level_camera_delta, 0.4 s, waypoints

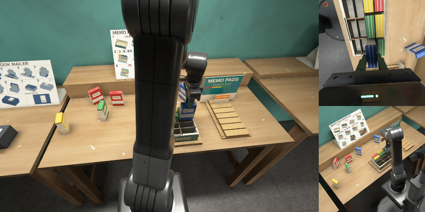R 142 502 531, -1 100 5, -11 -5 99, 30. Base. Head -6 44. Camera 698, 0 70 72, 100 0 0

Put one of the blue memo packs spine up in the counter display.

R500534500499500500494 B500500500 E500500
